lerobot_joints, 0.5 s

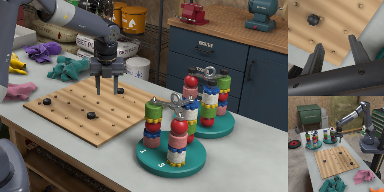R joints -17 30 86 7 59 -54, 497 158 148, 5 12 -99, 92 -38 0, 47. Torso joints 521. Base. Camera 49 -909 719, 43 78 -45, 88 -47 4
{"j1.pos": -17.1, "j2.pos": 30.2, "j3.pos": 86.2, "j4.pos": 6.6, "j5.pos": 58.9, "j6.pos": -53.7, "grip.pos": 43, "t1.pos": 521.4, "forward.pos": 0.0, "left.pos": 0.0, "turn_left.pos": 0.0}

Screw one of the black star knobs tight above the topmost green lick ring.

{"j1.pos": -28.0, "j2.pos": 36.6, "j3.pos": 86.3, "j4.pos": 0.7, "j5.pos": 57.0, "j6.pos": -88.4, "grip.pos": 43, "t1.pos": 521.4, "forward.pos": -0.1, "left.pos": 0.1, "turn_left.pos": 0.0}
